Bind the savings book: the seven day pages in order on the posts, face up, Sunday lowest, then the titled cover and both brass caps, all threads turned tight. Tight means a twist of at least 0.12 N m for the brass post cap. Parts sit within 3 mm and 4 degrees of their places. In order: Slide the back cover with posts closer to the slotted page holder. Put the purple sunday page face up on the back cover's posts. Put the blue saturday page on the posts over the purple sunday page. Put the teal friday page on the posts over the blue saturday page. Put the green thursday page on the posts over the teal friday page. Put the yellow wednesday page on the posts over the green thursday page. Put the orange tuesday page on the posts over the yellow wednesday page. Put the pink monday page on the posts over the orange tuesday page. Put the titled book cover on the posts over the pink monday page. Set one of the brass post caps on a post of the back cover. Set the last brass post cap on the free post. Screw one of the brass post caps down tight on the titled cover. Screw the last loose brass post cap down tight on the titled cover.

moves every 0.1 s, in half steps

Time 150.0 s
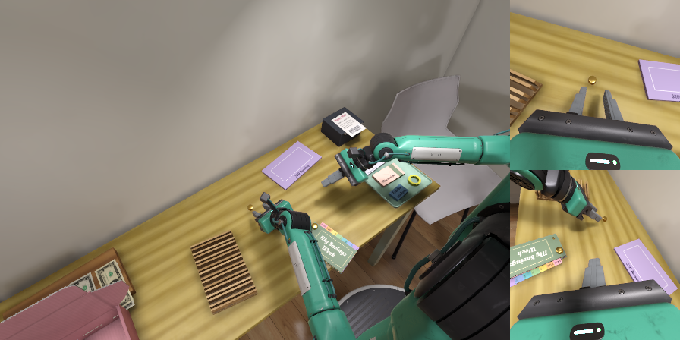C552 R544719400425564485459471586000e677675393 L488737387451566558576500565033e537686265

hold
hold
hold
hold
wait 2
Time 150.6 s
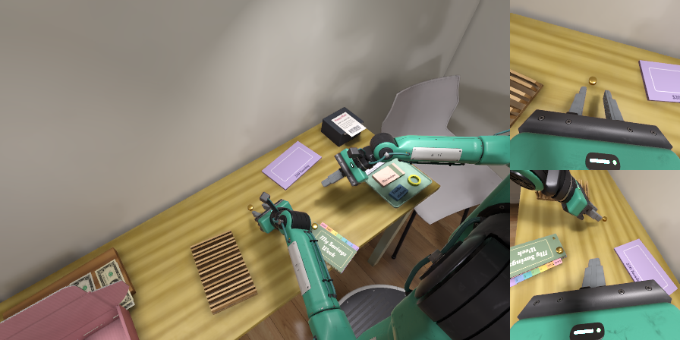C552 R544719400425564485459471586000e677675393 L488736387451565558576500565033e537686266

L492502505
L483508513
L472514522
L466520526
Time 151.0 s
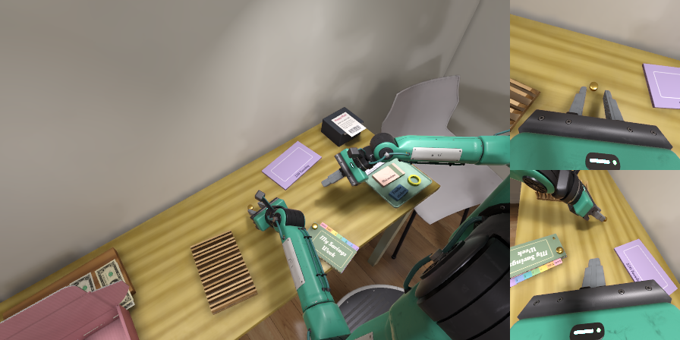C552 R544719400425564485459471586000e677675393 L484739390451565558576500565033e534686269

L470518524
L478516520
L487512515
L493506508
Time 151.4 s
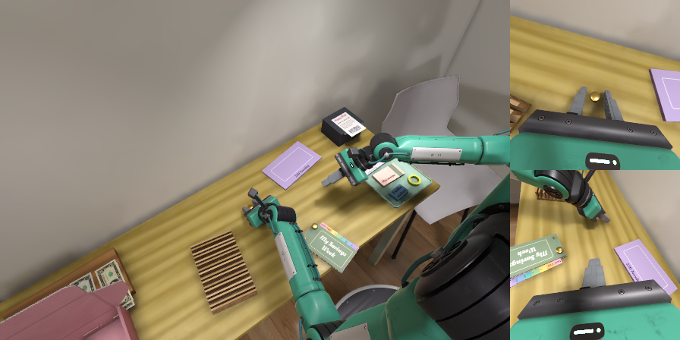C552 R544719400425564485459471586000e677675393 L479743395451565558576500565033e531685276

L498502502
hold
hold
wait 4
L500500500
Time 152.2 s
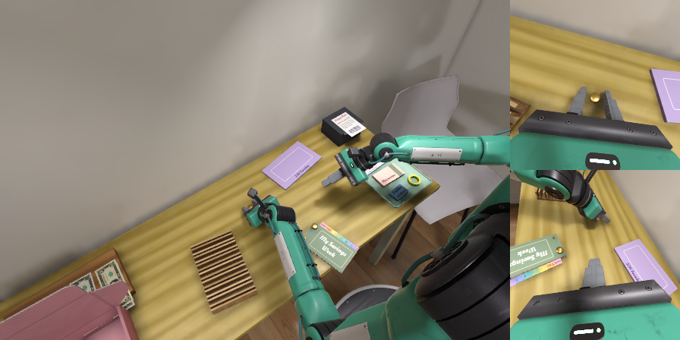C552 R544719400425564485459471586000e677675393 L478743395451565558576500565033e531685276

L500502500500500500466
L500502500
hold
hold
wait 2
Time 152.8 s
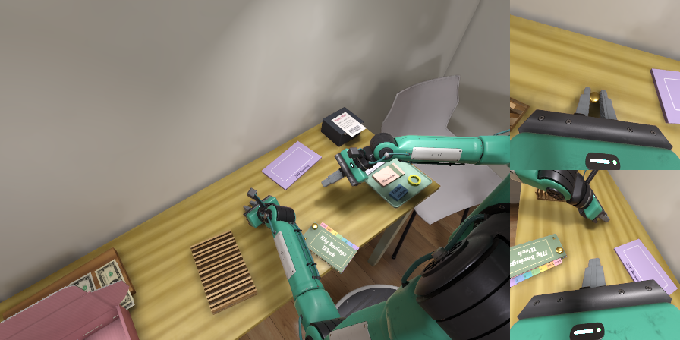C552 R544719400425564485459471586000e677675393 L478744395451565558576500565018e531685277

L504488494
L509478489
L520468479500504500500e504502472
L534462470500508500500
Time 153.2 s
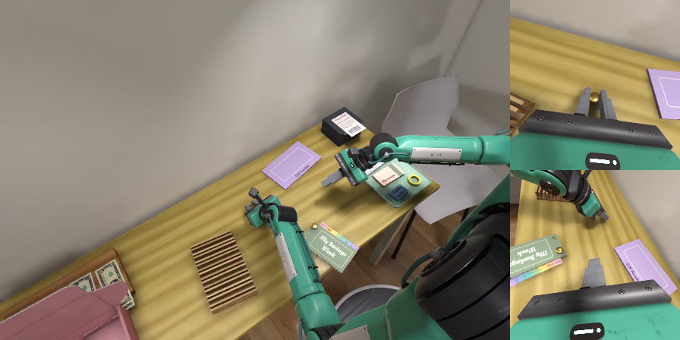C552 R544719400425564485459471586000e677675393 L480740393452566558577500564018e531685273

L551468456502514500500
L566476445502522500500
L581484436500528500500e487484409
L587488430500530500500e487478407
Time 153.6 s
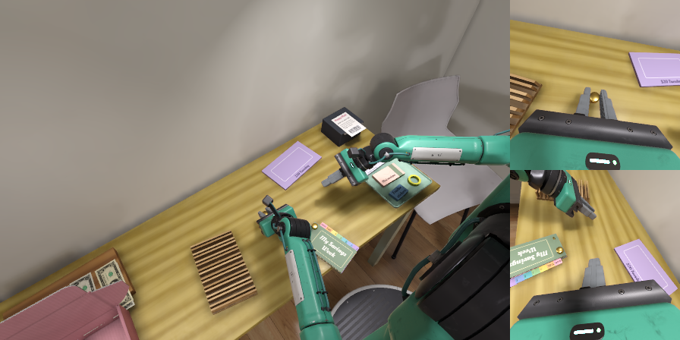C552 R544719400425564485459471586000e677675393 L494734382461565565586500551018e530683255

L589492430500530500500e482474410
L589492432500532498500e478468418
L587494432500530498500
L579494438502528500500
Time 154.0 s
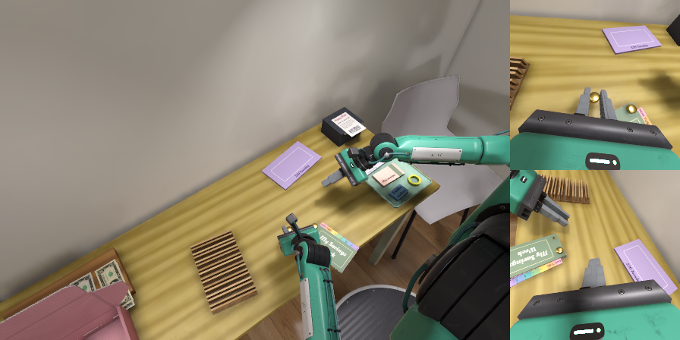C552 R544719400425564485459471586000e677675393 L514733366477566572595500530018e526677236

L566500449502524500500
L551506460500518500500
L530508476500510500500
L515510487500506500500
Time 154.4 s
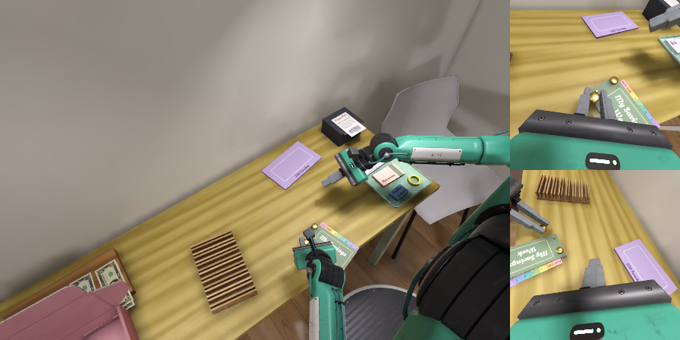C552 R544719400425564485459471586000e676675393 L524733358487565575598500517018e524672228

L506506496
hold
hold
hold
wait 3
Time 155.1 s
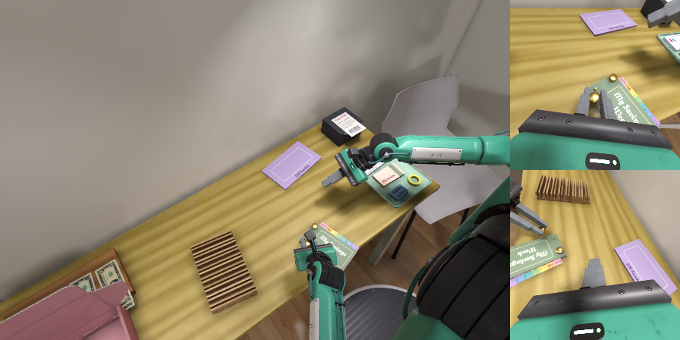C552 R544719400425564485459471586000e676675393 L525735357488565575599500516018e523672228

L502502506
L499504514
L498506522e502514522
L498508526e504516526
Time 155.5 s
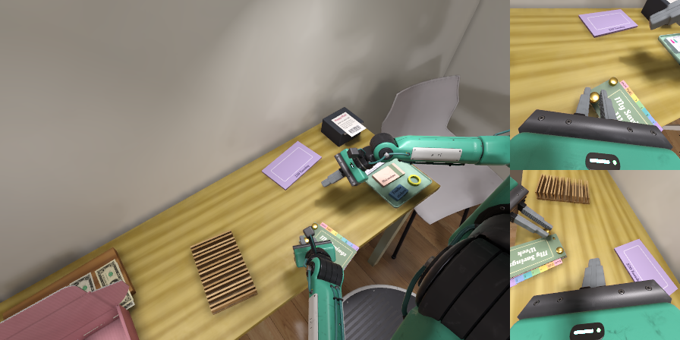C552 R544719400425564485459471586000e676675393 L525736361488565575599500516018e524673231

L498510524
L501508518
L501510508
L502508502
